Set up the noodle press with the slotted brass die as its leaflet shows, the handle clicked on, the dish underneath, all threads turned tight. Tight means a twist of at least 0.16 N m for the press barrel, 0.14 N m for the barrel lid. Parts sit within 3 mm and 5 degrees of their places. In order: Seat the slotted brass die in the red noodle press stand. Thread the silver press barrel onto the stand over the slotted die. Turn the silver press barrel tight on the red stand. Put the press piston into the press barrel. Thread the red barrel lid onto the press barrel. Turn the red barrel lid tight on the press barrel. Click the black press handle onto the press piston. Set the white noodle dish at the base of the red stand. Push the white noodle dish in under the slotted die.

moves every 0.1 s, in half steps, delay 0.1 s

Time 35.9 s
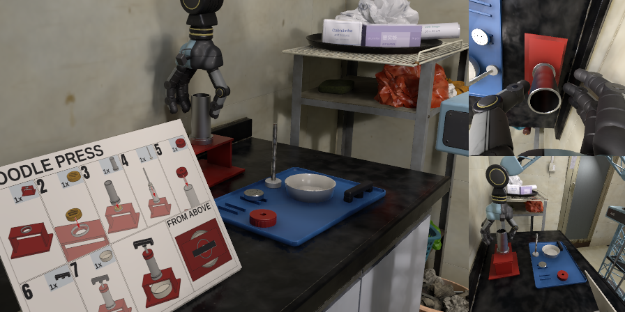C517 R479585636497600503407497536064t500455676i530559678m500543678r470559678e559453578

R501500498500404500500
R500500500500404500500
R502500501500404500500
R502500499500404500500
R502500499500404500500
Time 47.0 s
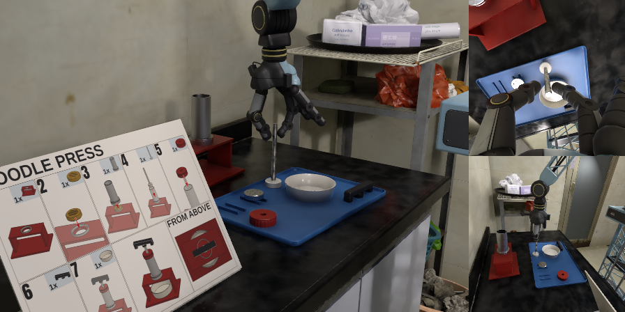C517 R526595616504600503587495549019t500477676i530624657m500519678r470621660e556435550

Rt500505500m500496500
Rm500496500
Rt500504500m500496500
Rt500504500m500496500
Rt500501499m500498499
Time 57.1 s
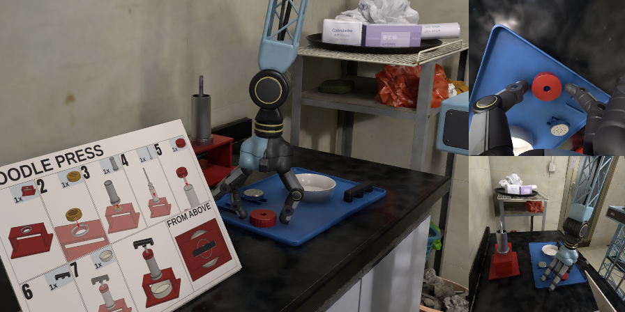C517 R517626559498600500402498519069t500452676i530625657m500545678r470624657e548445550

Rt500509500m500491500
Rt500511500m500489500
Rt500504500m500498500
Rt500504499i500498502m500493498r500499501
Rt500510497i500494505m500482495r500496504
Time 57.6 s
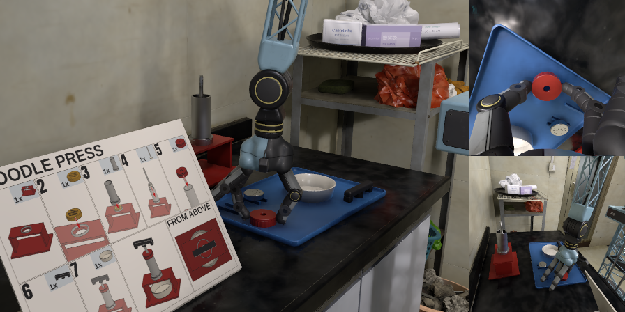C517 R517626559498600500402498519056t500460676i530625657m500539678r470624657e548445550

Rt500517496i500493506m500472492r500492507
R500496500500498500500t500517496i500493506m500474493r500491507
R499478504500490500500t500519496i500492506m500473493r500492506
R495460509500482500500i500492506r500492506
R493450517500472500500i500492506r500492505
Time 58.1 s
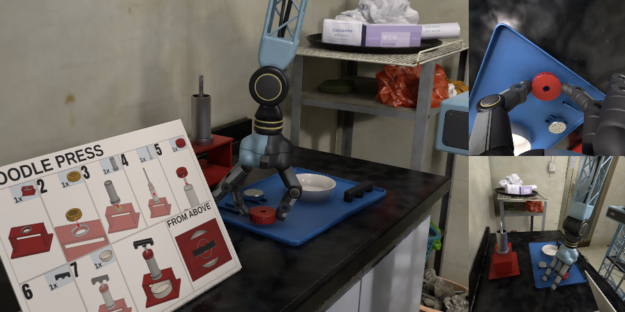C517 R517621560498600500401498512052t500461676i530614666m500536678r470613666e551442551

R489448524500466500500i500492505m500473492r500492505
R487450529500462500500i500492505m500472492r500493504
R486452531500462500500i500496503r500493504
R486454533500462500500i500495503r500493504
R484456533500464500500
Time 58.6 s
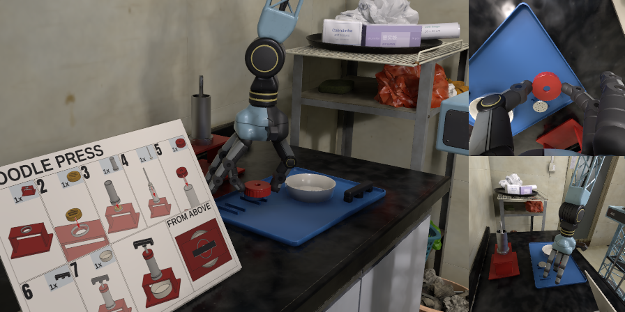C517 R514610566497600500402497481052t500461676i530606671m500537678r470603672e560435557

R484456533500464500500i500500499r500496502
R483456535500462500500i500499500r500497501
R485456535500462500500i500498501
R483458536500464500500i500495503r500497501
R483458536500462500500
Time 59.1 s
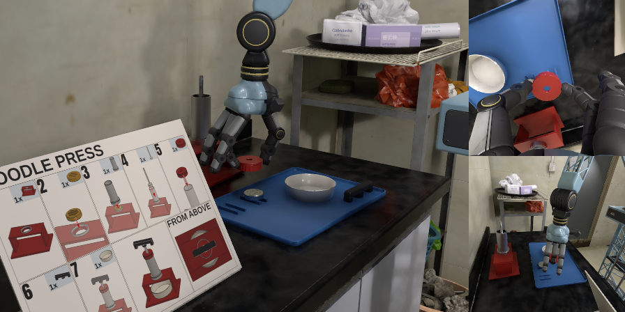C517 R509597576498600499416498446052t500461676i530601674m500537678r470597675e573431567

R483458535500462500500
R485458535500464500500
R483458536500464500500
R482458538500462500500
R482460538500462500500
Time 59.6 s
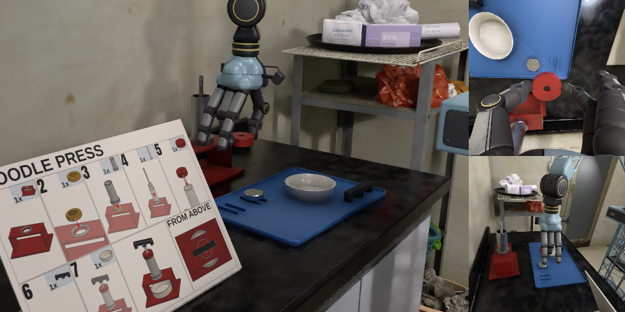C517 R505586586499600498440498420052t500461676i530598675m500537678r470596676e582431575

R483460536500464500500
R481462536500464500500
R482462538500462500500
R481462540500462500500
R481460540500462500500
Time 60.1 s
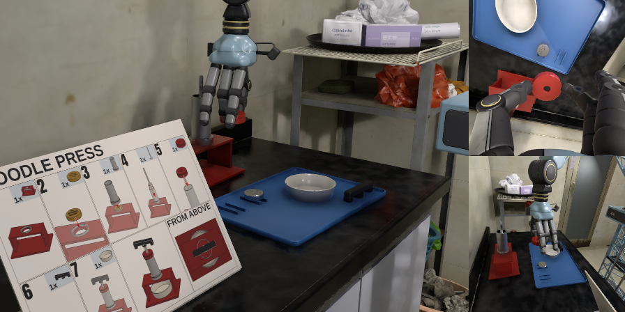C517 R500575596499600497471497404052t500461676i530598675m500537678r470596676e588433582

R482462538502464501500
R482464538502464501500
R482464538500462500500
R479464542500462500500
R481464542500464500500
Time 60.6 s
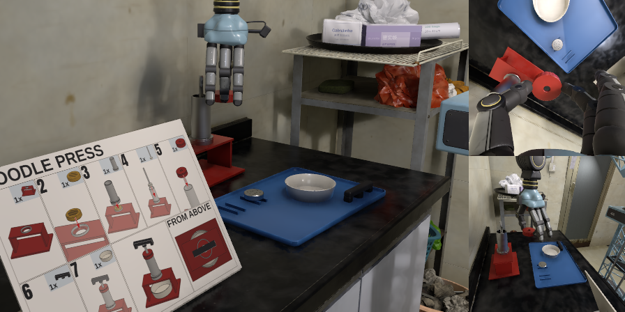C517 R495565606500600497506497400052t500461676i530598675m500537678r470596676e591436588

R481466542500464500500
R481466542502462501500
R480468544502462501500
R478468544502462501500
R478472545500464500500
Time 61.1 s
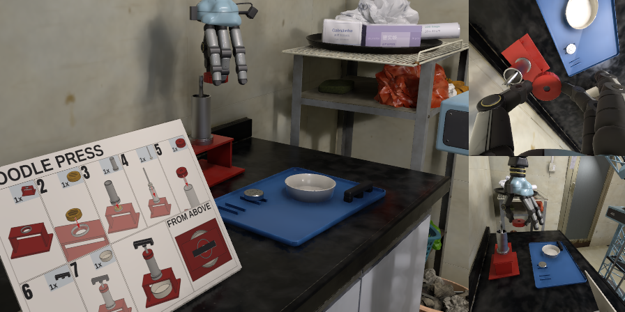C517 R489556618501600498540498408052t500461676i530598675m500537678r470596676e592442593

R478474545500464500500
R477478547502462501500
R477484547502462501500
R476494549502464501500
R476508549502464501500
